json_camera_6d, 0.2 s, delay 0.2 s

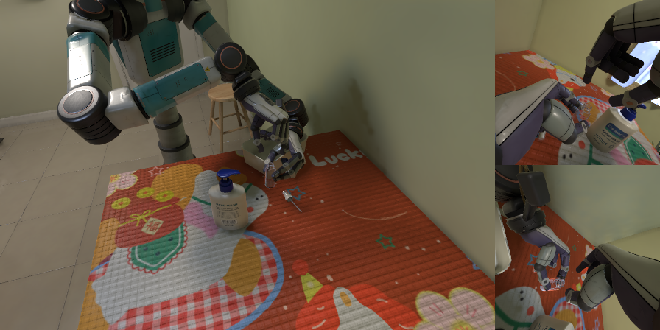R 58 -41 650, -4 94 35, 96 13 -24, 18, tips 16 24 122, 15 77 123, 6 37 87, -8 32 78, -18 32 70. L 65 18 693, -72 68 -16, -60 -48 64, 21, tips 16 -30 121, 23 -66 123, 7 -66 122, -8 -29 64, -17 -31 56. Camera 1319, -6 -77 -64
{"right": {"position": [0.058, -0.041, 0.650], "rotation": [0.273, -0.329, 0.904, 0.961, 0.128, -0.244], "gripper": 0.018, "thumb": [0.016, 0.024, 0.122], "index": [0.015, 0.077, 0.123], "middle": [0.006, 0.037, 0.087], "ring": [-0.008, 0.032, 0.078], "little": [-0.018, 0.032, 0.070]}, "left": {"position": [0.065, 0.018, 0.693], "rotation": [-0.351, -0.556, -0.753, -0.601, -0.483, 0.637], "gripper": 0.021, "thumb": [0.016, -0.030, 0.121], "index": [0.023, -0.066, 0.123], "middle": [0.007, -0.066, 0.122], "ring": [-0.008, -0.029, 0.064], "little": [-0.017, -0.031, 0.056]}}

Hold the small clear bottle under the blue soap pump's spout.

{"right": {"position": [0.057, -0.046, 0.646], "rotation": [0.272, -0.329, 0.905, 0.962, 0.128, -0.242], "gripper": 0.015, "thumb": [0.016, 0.024, 0.122], "index": [0.015, 0.072, 0.123], "middle": [0.006, 0.037, 0.087], "ring": [-0.009, 0.032, 0.077], "little": [-0.018, 0.032, 0.071]}, "left": {"position": [0.065, 0.019, 0.693], "rotation": [-0.351, -0.556, -0.754, -0.601, -0.483, 0.636], "gripper": 0.006, "thumb": [0.018, -0.056, 0.110], "index": [0.022, -0.051, 0.119], "middle": [0.006, -0.051, 0.116], "ring": [-0.008, -0.029, 0.063], "little": [-0.016, -0.031, 0.057]}}
